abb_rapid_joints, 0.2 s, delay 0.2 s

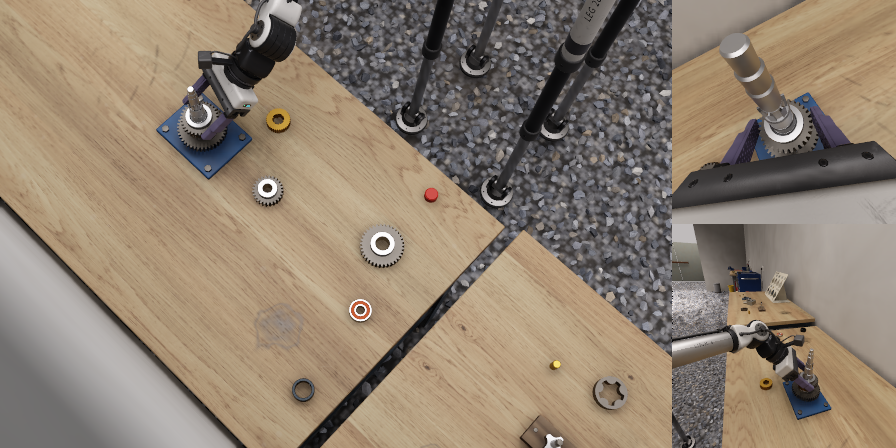R joints 86 84 -102 116 36 -56 -114, 774 -248 86, 69 -23 -68, -31 -95 0, 71. Torso joints 665. Base. Camera 1119 390 1528, -24 -20 -95, -69 72 2
MoveAbsJ [86.1,83.6,-102.5,116.2,36.2,-55.6,-113.9], vmax, fine, tool0;
g_MoveTo 71.3;
Set_torso [665.2];
Set_base [0.0,0.0,0.0];

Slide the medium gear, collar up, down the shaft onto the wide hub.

MoveAbsJ [86.1,83.6,-102.4,115.9,36.7,-55.4,-114.0], vmax, fine, tool0;
g_MoveTo 90.3;
